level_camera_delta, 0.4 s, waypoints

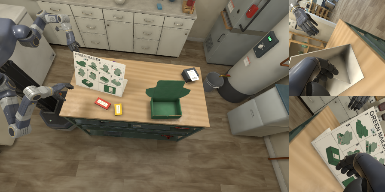R -485 929 465, 36 93 -5, 15 -1 99, 82, tips 15 -2 124, 21 95 125, 4 95 125, -12 95 122, -27 96 106. L -501 925 900, 44 90 -6, 6 4 100, 77, tips 15 -1 124, 21 -92 125, 4 -92 125, -12 -93 122, -27 -92 108. Base. Camera 1972, 8 89 45, 100 -9 0

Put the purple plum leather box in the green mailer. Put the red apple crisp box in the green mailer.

R634550503502523509499i500499500m500499500r500499500l500500500 L626551513501503498499t500500500i500500500m500501500r500500500l499498499 B500500500
